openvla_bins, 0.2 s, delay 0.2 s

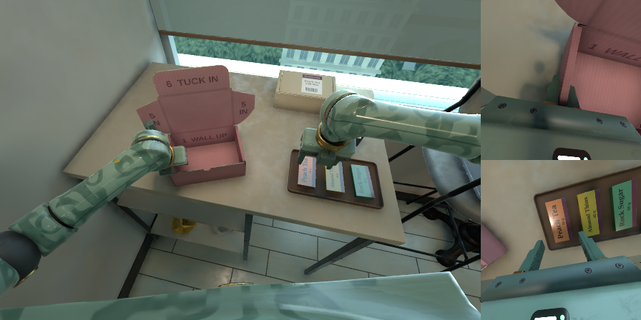R 202 6 579, 4 42 91, 98 17 -12, 67. L -208 8 668, -7 13 99, 98 -15 9, 9. Base. Camera 582, 0 -57 -82

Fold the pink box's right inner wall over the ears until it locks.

129 137 150 128 128 128 156 128 128 128 128 128 128 12 128 128 128
